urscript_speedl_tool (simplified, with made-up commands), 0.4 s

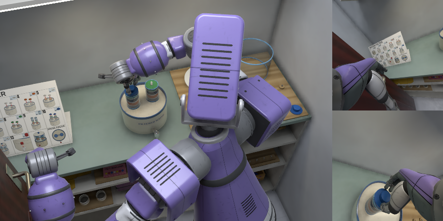R -180 1067 986, 0 100 1, 20 -1 98, 39, tips 14 19 124, 24 74 126, 6 73 125, -10 41 64. L -415 996 557, 0 100 0, 67 0 -74, 96, tips 15 12 123, 21 -106 124, 4 -106 125, -13 -107 122. Base. Camera 1307, -2 78 63, 100 3 0

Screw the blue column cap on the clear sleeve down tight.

right: speedl(in_tool([-0.001, 0.000, 0.001, 0.02, 0.00, -2.12]), a=5)
right: rq_move(151)
right: set_thumb([0.000, 0.000, 0.000])
right: set_index([0.000, 0.000, 0.000])
right: set_middle([0.000, 0.000, 0.000])
right: set_ring([0.000, -0.001, 0.003])
left: speedl(in_tool([0.000, 0.000, 0.000, 0.00, 0.00, 0.00]), a=5)
left: rq_move(0)
left: set_thumb([0.000, 0.000, 0.000])
left: set_index([0.000, 0.000, 0.000])
left: set_middle([0.000, 0.000, 0.000])
left: set_ring([0.000, 0.000, 0.000])
set_base([0.000, 0.000, 0.000])
